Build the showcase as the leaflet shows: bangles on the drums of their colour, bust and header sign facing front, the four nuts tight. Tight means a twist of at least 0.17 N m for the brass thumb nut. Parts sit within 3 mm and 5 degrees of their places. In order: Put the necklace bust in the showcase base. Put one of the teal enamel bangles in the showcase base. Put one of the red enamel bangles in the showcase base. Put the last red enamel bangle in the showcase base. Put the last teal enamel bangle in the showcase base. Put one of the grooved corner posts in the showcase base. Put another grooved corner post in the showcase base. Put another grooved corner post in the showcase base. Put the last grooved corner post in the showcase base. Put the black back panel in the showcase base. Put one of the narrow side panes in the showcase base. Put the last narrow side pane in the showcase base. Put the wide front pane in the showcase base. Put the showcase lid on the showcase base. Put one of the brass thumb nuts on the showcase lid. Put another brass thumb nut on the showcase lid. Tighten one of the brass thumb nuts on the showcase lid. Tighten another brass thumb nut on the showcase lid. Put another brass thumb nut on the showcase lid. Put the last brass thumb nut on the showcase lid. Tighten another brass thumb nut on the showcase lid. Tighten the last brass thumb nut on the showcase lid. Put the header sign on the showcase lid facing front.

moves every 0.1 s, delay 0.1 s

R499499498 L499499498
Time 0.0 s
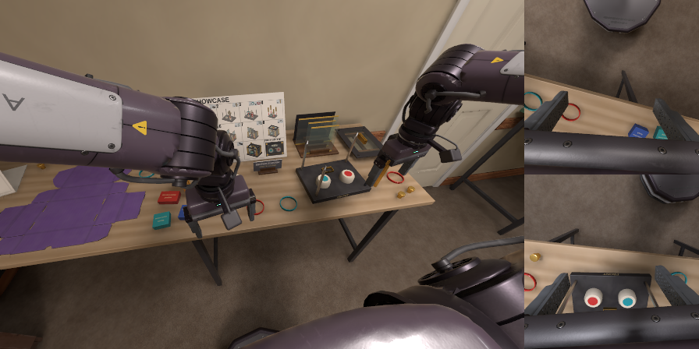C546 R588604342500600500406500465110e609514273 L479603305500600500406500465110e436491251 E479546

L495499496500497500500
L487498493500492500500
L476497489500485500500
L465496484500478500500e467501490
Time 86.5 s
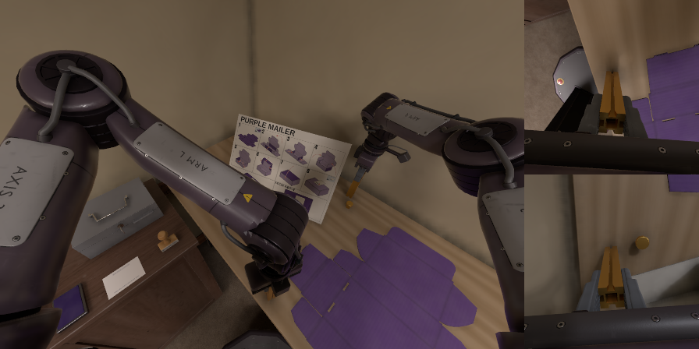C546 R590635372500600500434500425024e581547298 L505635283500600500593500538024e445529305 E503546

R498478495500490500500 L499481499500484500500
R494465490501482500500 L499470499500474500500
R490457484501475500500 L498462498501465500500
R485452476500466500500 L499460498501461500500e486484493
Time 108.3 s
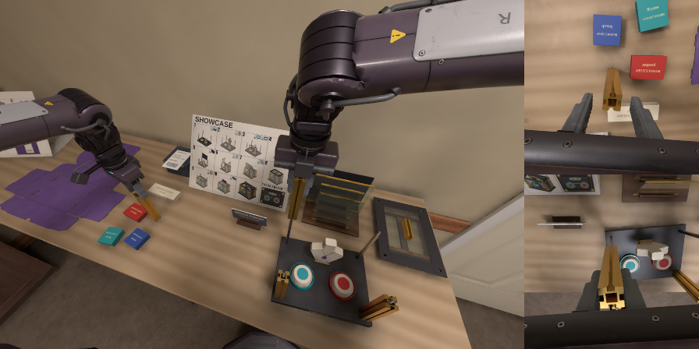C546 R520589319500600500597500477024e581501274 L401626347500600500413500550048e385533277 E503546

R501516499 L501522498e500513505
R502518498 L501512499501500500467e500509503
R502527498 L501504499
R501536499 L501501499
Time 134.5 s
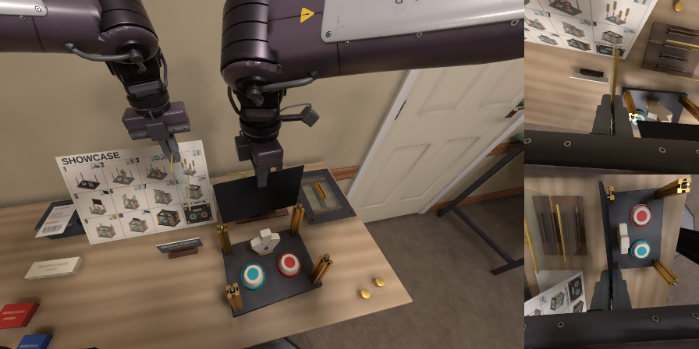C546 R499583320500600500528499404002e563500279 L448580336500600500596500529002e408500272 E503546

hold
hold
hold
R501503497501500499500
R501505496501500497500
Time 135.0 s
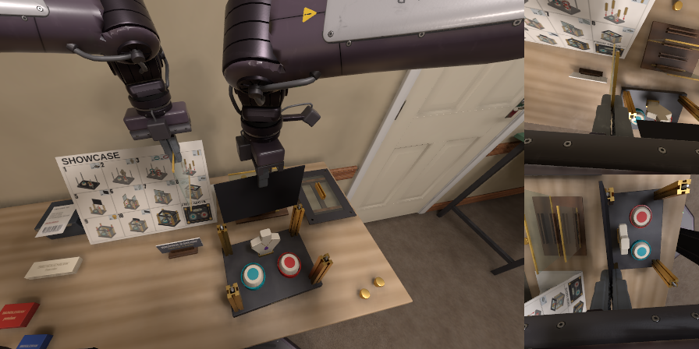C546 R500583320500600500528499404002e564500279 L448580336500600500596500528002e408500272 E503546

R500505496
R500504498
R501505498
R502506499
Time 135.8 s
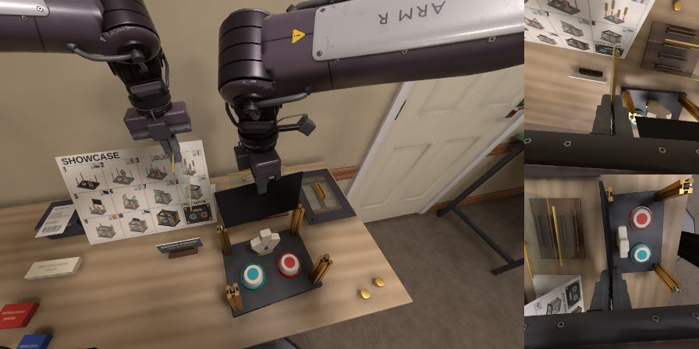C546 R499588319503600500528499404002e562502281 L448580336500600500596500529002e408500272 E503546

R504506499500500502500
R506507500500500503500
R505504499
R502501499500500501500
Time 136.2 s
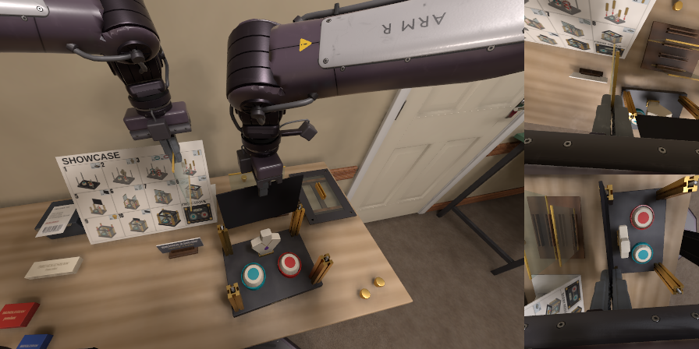C546 R500591319501600500528500404002e565503282 L448580336500600500596500529002e408500272 E503546

hold
hold
R501499498
hold
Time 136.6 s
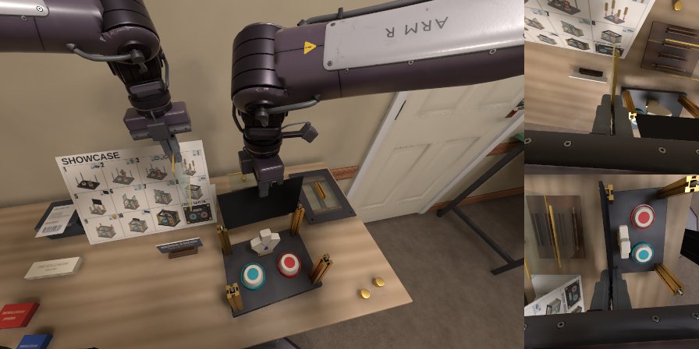C546 R500591319500600500528500404002e565504283 L448580336500600500596500529002e408500272 E503546

R502506499
R502518499
R501531499e497513512
R501542499e495517515 L501499499
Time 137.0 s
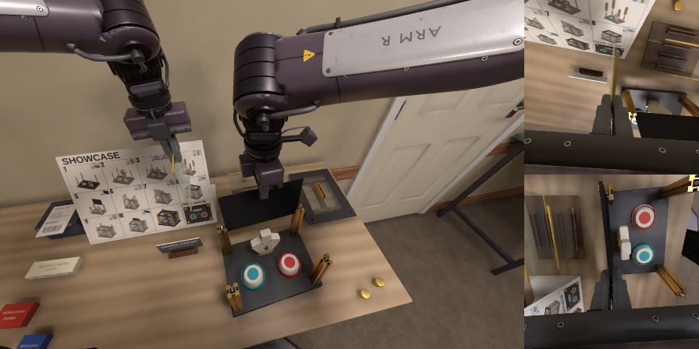C546 R500595319500600500528500404002e565506284 L448580336500600500596500529002e408500272 E503546

R501547498e495522517
R501546498e494524517
R501539498e494521514
R501528498e495516510
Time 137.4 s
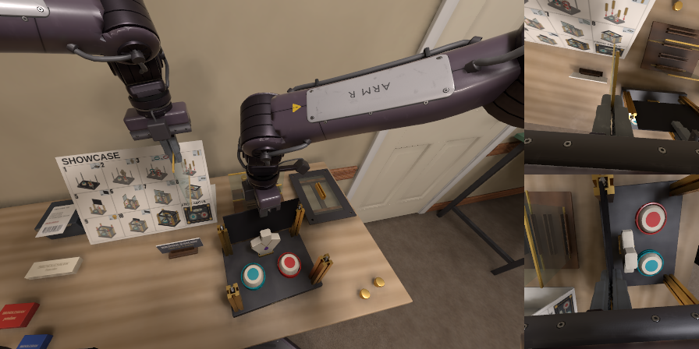C546 R500615319500600500528500404002e564514291 L448580336500600500596500529002e408500272 E503546

R502518499e496511506
R501511499
R501506499
hold
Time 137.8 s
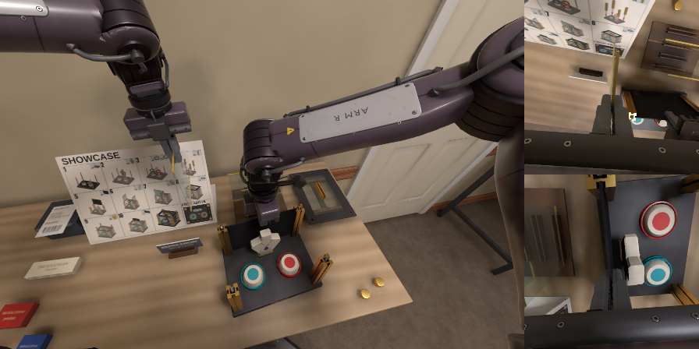C546 R500624319500600500528500404002e562519294 L448580336500600500596500528002e408500272 E503546

hold
R501501498500500500512
hold
hold
hold
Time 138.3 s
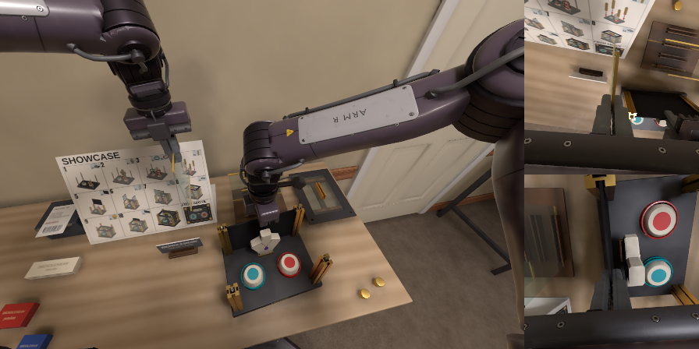C546 R500625319500600500528500404003e562520294 L448580336500600500596500529002e408500272 E503546

R501500499
hold
R501497499
R501488499
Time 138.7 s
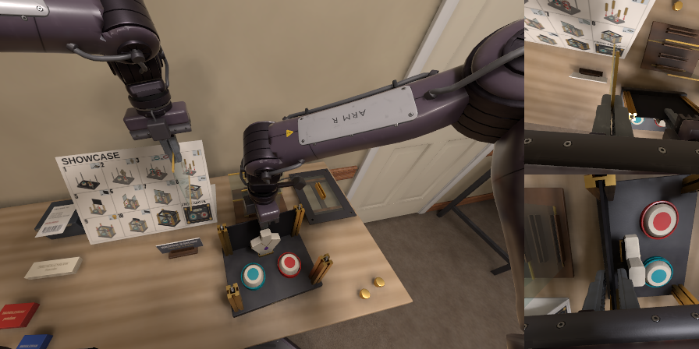C546 R500625319500600500528500404014e562520294 L448580336500600500596500529002e408500272 E503546

R501477501
R501465508500501500500
R500458515499502500510
R501466524499502500500e490487493
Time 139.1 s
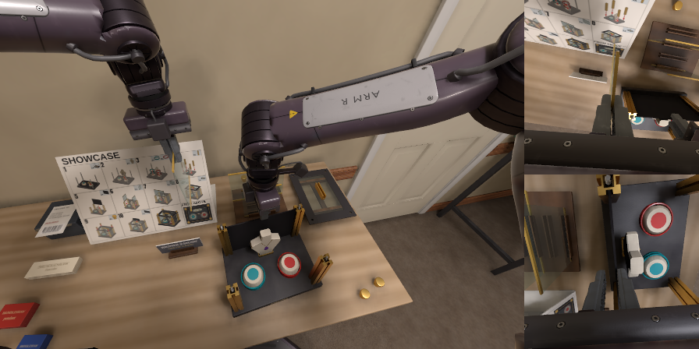C546 R500614322500600500527500404014e563516292 L448580336500600500596500528002e408500272 E503546

R500479529499502500500 L502498498
R500490525499502500500 L507496490
R501497517 L515493480
R502499515500501499500 L524489467
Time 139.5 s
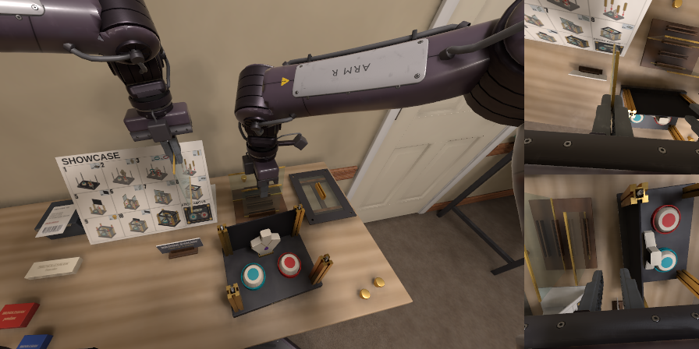C546 R500606333500600498524498403024e559512289 L450579333500600500596500529002e408500271 E503546

R501500517500502499500 L531488457
R500507526500503500500 L534490453
R500514533500503500500 L533494454
R501519527500502500500 L528499463e502497497
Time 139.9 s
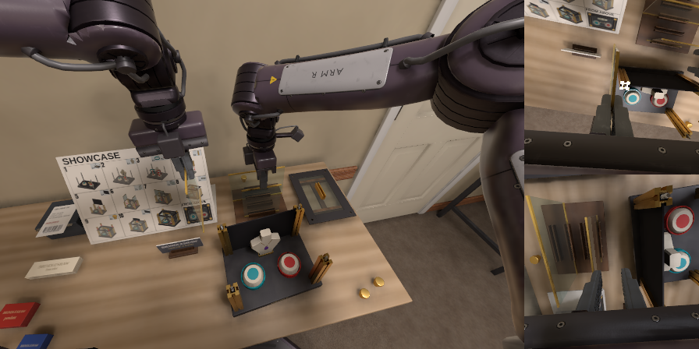C546 R500609346501600497521497402024e550518293 L465575314500600500596500528002e405498267 E503546

R501520514500501500500 L521502472
R501516504 L515503479
R501509500 L511503485
L512504484
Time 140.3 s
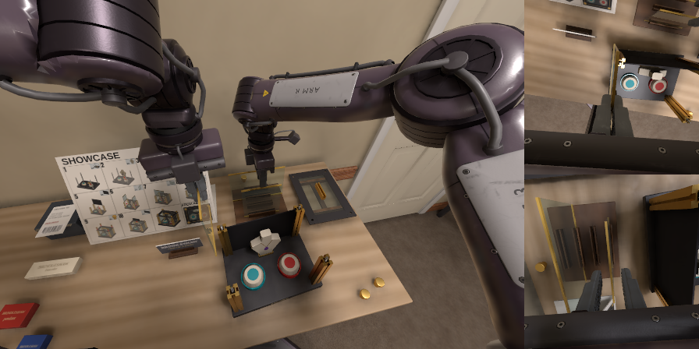C546 R500616350501600497520496402024e547523295 L471576304500600500596500529002e405498266 E503546

L515506479
L516508477
L516509479500501500500
L511508486
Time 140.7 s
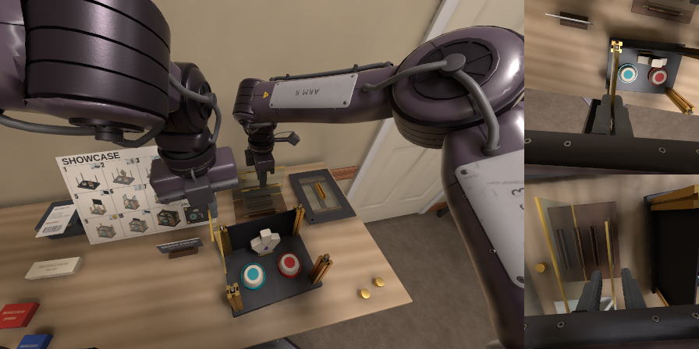C546 R500616350501600497520497402024e547523295 L477580296500600500596500528002e406498267 E503546

L506506492
L503505496
L501504498
L501502499
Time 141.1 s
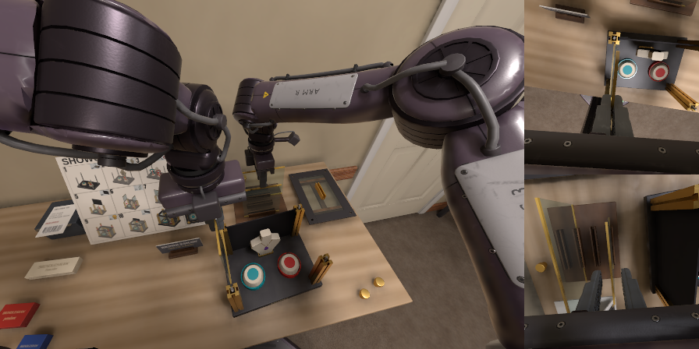C546 R500616350501600497520497402024e547523295 L479583294500600500596500528002e407499269 E503546

L501500499
hold
hold
R501510498 L502503496502500501500
R502521498 L502507494504500501500e504498499
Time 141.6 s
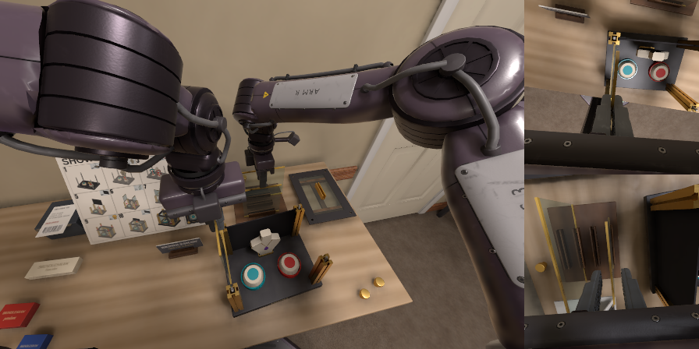C546 R500616350501600497520497402024e547523295 L479583294500600500596500528002e407499270 E503546

R502526498 L502508496
R501523499 L501506498
R501516499 L501504497
R501509499500500500476 L501503496
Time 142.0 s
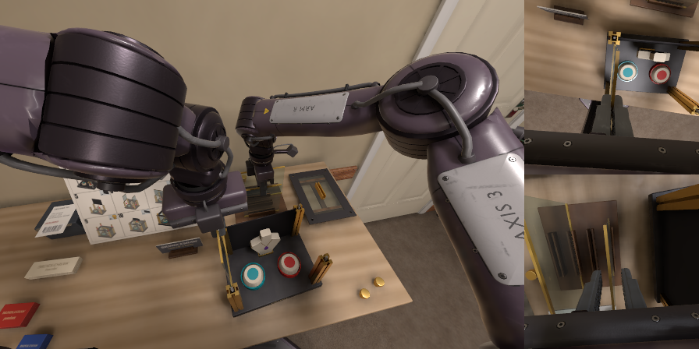C546 R500627350501600497520497402024e547528298 L479586292499600503596500528002e408498270 E503546

R501504499 L501503497
L501506498
L500509501498500500500
L499513503497500499500
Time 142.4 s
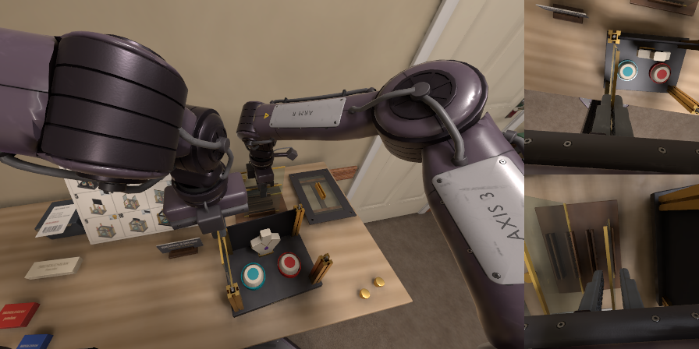C546 R500629350501600497520497402013e547530298 L479587292500600502596500528002e408499271 E503546

L499513502498500500500
hold
hold
hold
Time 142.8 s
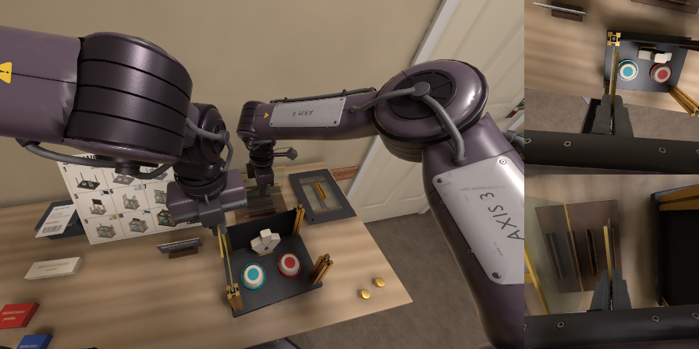C546 R500629350501600496520496402002e547530298 L479588294501600498596500528002e408500272 E503546

hold
hold
L500498496
L500488495
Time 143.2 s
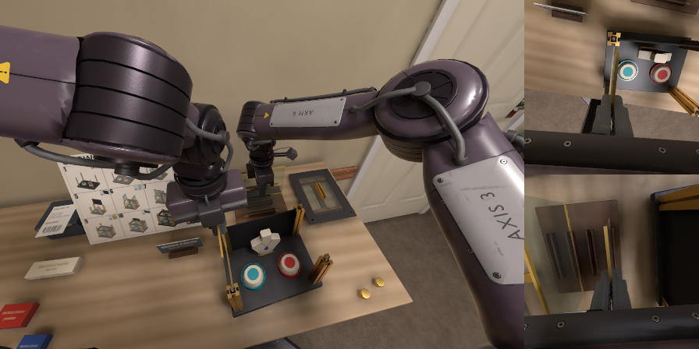C546 R500629350501600497520496402002e547530298 L479588294500600499596500528002e408500272 E503546

L501483496500500500500
L502486498
L502492499
hold
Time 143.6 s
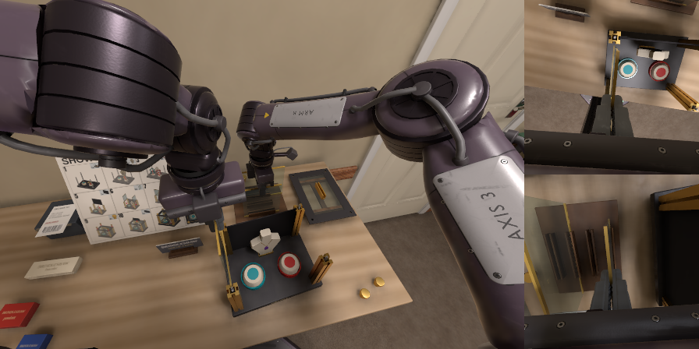C546 R500629350501600497520497402002e547530298 L479582293500600499596500528002e407499269 E503546

hold
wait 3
L500500499
hold
hold
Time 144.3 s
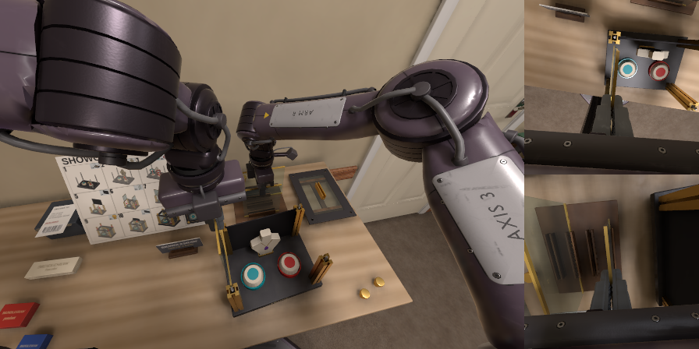C546 R500629350501600497520497402002e547530298 L479582294500600499596500528002e407499269 E503546

hold
L502505497504500501500
L502510496508500502500e506495499
Re501506502 L502510496506500502500
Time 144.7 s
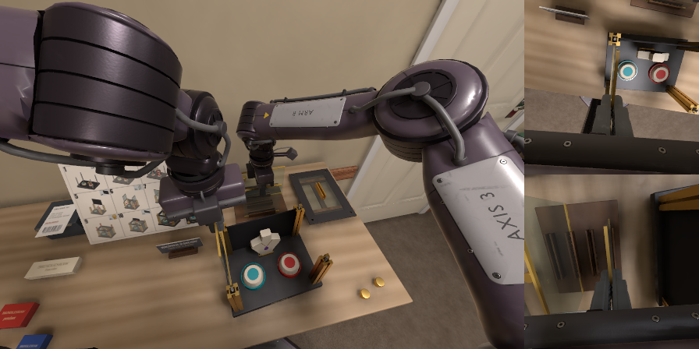C546 R500629350501600496520496402002e547530298 L479584293499600503596500528002e407499269 E503546

L501507497
L501505498
L501503498
L501503497
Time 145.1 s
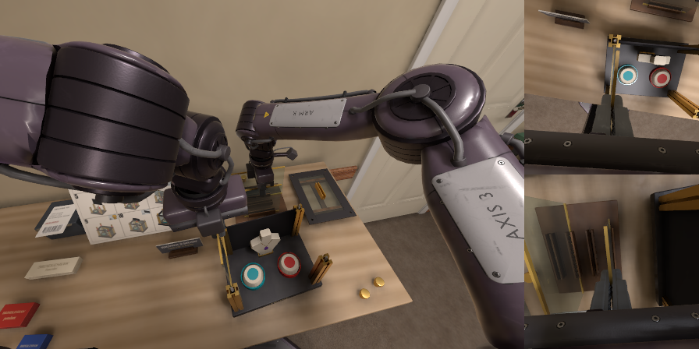C546 R500629350501600497520496402002e547531299 L479587293498600507596500528002e408498270 E503546

L501503498
L500506501498500499500
L500508504496500499500
L500505503496500499500
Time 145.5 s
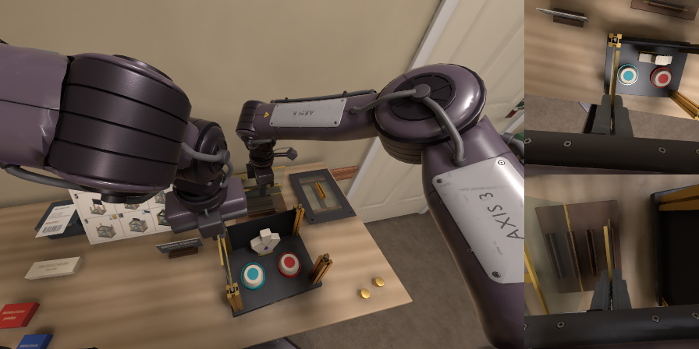C546 R500629350501600497520497402002e547531299 L479590293499600505596500528002e408499271 E503546

hold
hold
L501499498
L501501499
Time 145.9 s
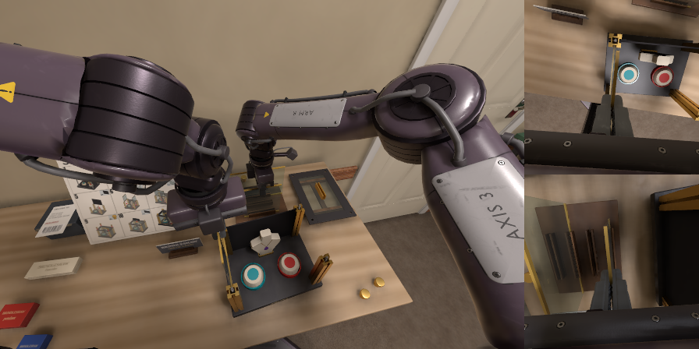C546 R500629350501600497520496402002e547531299 L479591294500600502596500528002e408500272 E503546

L501512499
L501525499
L501537499
L501545499e513512524
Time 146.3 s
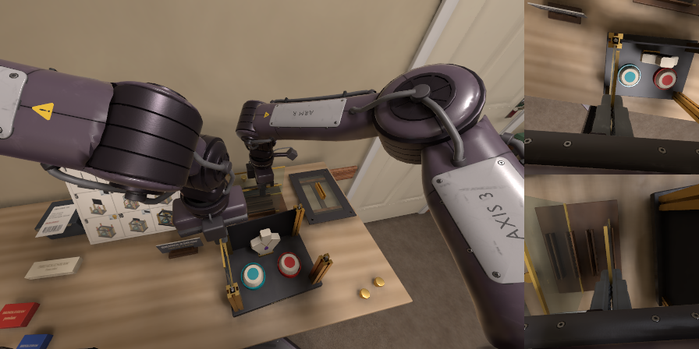C546 R500629350501600497520497402002e548531299 L479599294500600502596500528002e409502276 E503546

L501547498
L501544498501500500500
L501534498
L501523498
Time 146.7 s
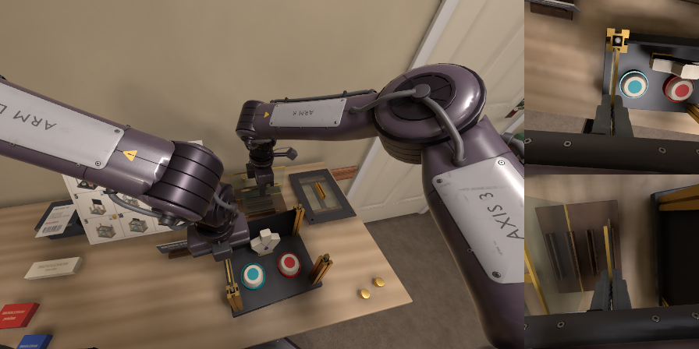C546 R500629350501600497520496402002e547531299 L479619294499600502596500528002e415508287 E503546

L500514499
L500508499
L501504498
L501501498
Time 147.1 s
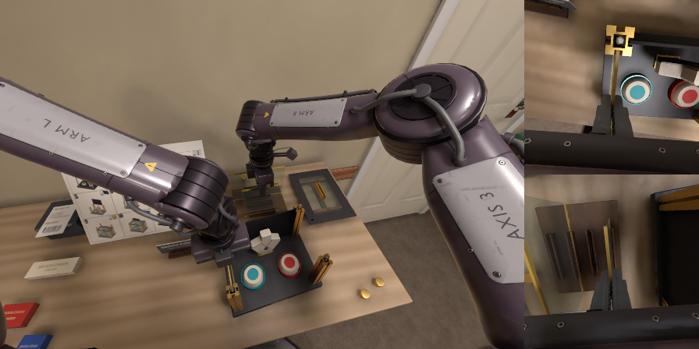C546 R500629350501600497520497402002e548531299 L478625294500600503596500528002e418512291 E503546

hold
hold
L501501499500500500512
hold
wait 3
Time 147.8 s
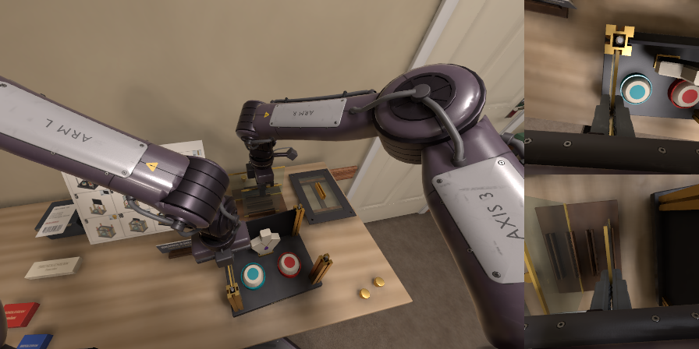C546 R500629350501600497520497402002e547531299 L479625294499600502596500528012e418512291 E503546

hold
R501494498500498500500
R501483498500496500500
R502469497500491501500
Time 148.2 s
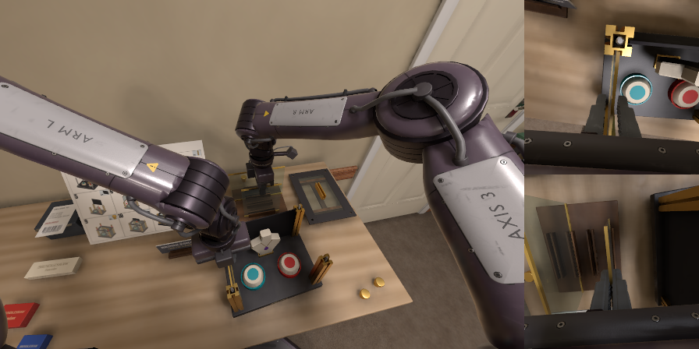C546 R500627350501600497521496402002e547531298 L479625294500600502596500528014e418513291 E503546

R504455494501486501500
R507448491501483500500
R509447488500482500500e504465481
R510454487500483500500
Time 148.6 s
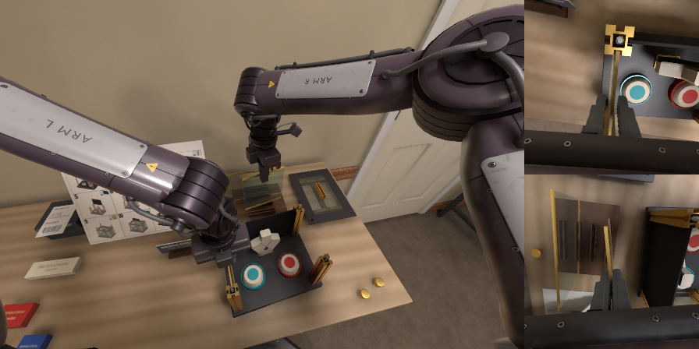C546 R502608347501600498542498409002e550519294 L479625294500600502596500528014e418513291 E503546

R510465488500486500500
R508477490500490500500
R506486493500493500500
R506487493500494500500
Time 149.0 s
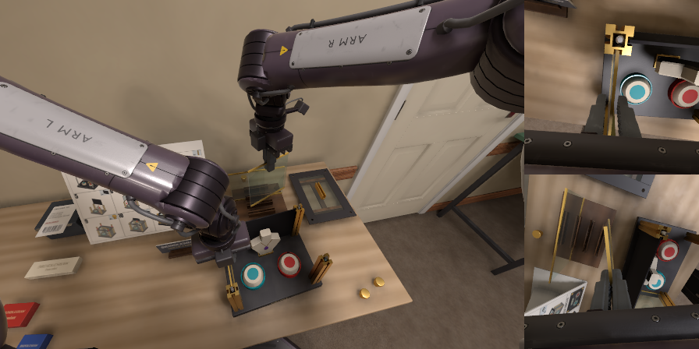C546 R505594343501600498558498419002e554508287 L479625294500600502596500528014e418513292 E503546

R507483490500492500500
R512477483500485500500 L500492498e500494496
R518472476500477500500 L501480499e495488489
R523473471501472500500 L503468505500496500500e492486484
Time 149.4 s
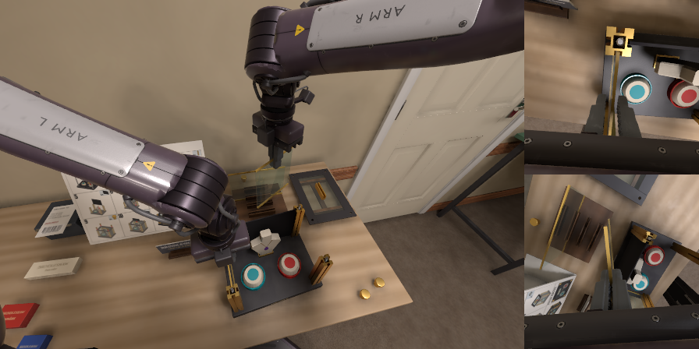C546 R509586337502600499573498431002e558502281 L479623294500600502596500528014e418512290 E503546

R525480468500470501500 L505459515500490501500
R522487472500473501500 L506462524500486501510
R518494479500479500500e520495487 L507476529499484500500
R512498486500485500500e515500494 L506489527499485500500
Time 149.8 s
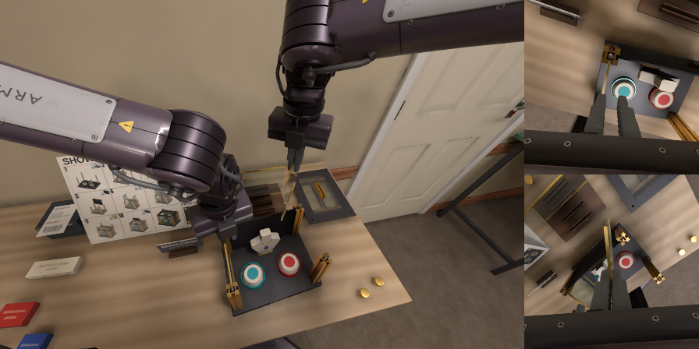C546 R519578326501600500594499467002e569494271 L480607302499600502590500543014e415506285 E503546

R507500491499490500500 L504497519500490500500
R507500489500490500500 L503500514500492500500
R510499484500487500500e517503496 L503500515500490500500
R515499479500481500500e522504494 L506500523500485501500
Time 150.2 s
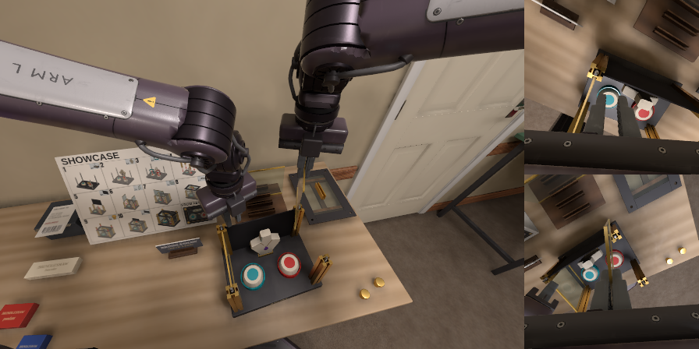C546 R523578321501600500599499485002e576493266 L482606311499600501582501557014e417506285 E503546

R519502475500476501500e527506491 L509501537500478501500
R519504477500476501500e527508492 L512504549500472500500
R515506482500481500500 L514506557499468500500
R508507489500487500500 L513508561499465500500
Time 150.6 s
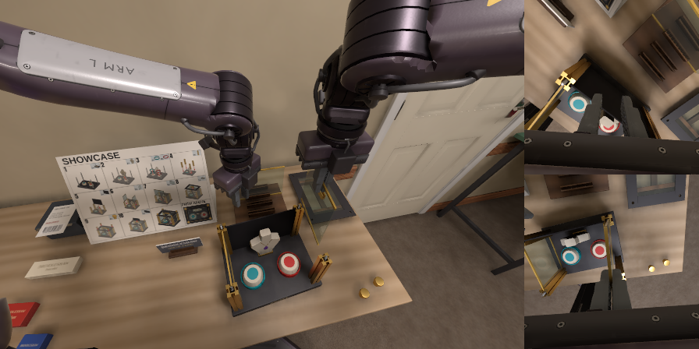C546 R530580312500600501598500518002e587496263 L486607329498600499556502583024e425509292 E503546

R502506494500493500500 L512509561500465500500e541523521
R499505497500497500500 L512509558500467500500e544526518
R499504498 L512509553500470500500e547530515
R500502498 L510510544501474500500
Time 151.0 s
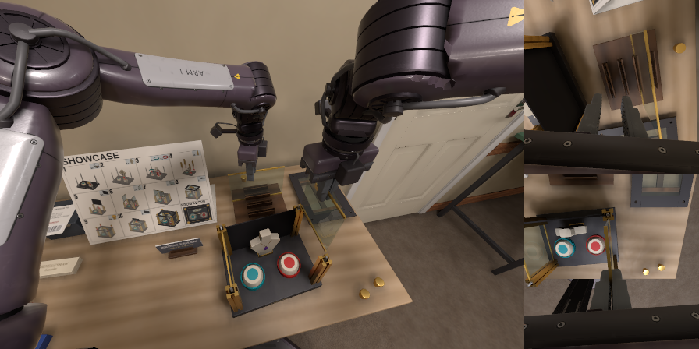C546 R531583309500600501596500528002e590497261 L492611355499600496508504600024e442519301 E503546

R500500498500500500500 L507509533501480500500
L504507521501487499500
L502506510501494499500
L500504503501498500500
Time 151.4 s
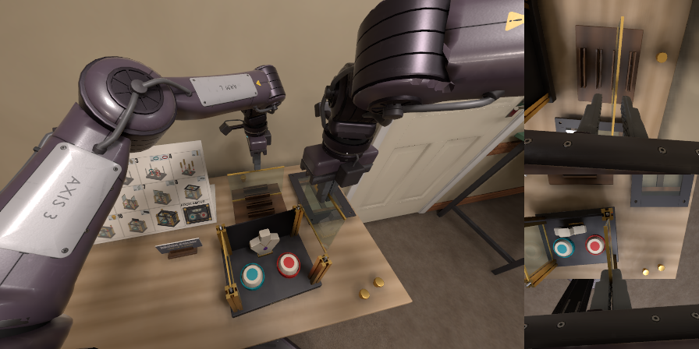C546 R531583309500600500596500528002e590497261 L495615369500600496481504598024e457531304 E503546

hold
hold
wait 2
L498500498
R497500499 L497500497
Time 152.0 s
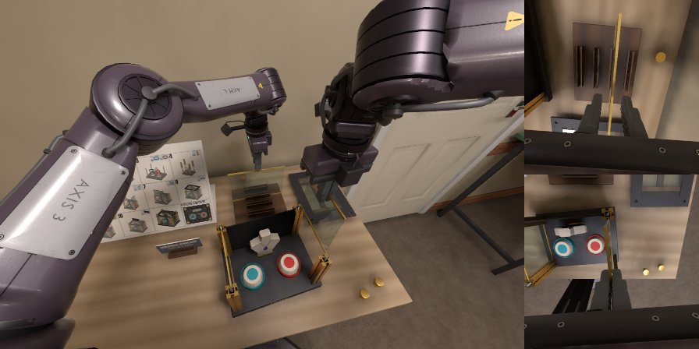C546 R531583309500600501596500528002e590497261 L496616369500600497481503598024e459532304 E503546

L496499497
R498499499
hold
hold
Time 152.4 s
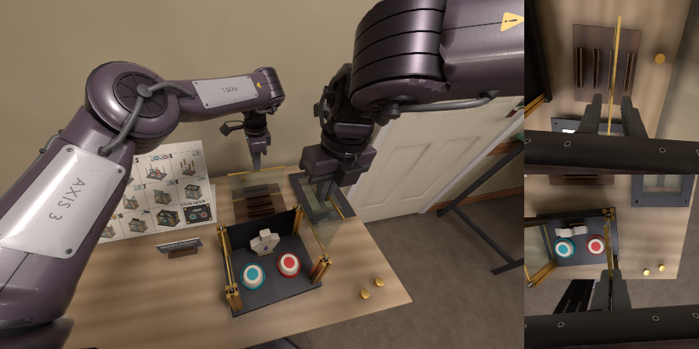C546 R531583309500600501596500528002e590497262 L495616369500600497481503598024e458532304 E503546

R500504496502500500500 L499511498
R500508495504499501500 L499521498
R500509496503499501500 L499525498
R499507497 L499523498
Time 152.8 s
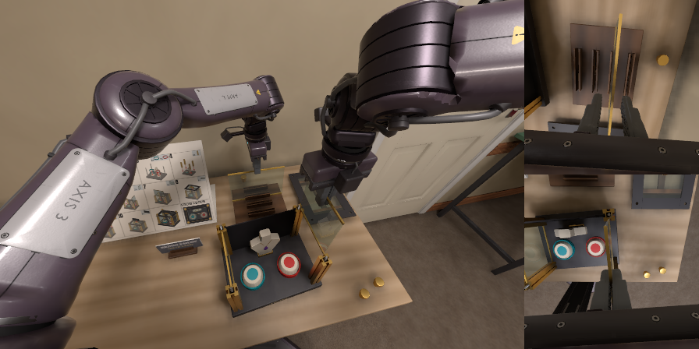C546 R531585308499600504596500529002e592498261 L495622369500600497481503598024e458535305 E503546

R499504497 L499516498
R500502497 L498509498500500499476
R500502497 L499504498
R499504498
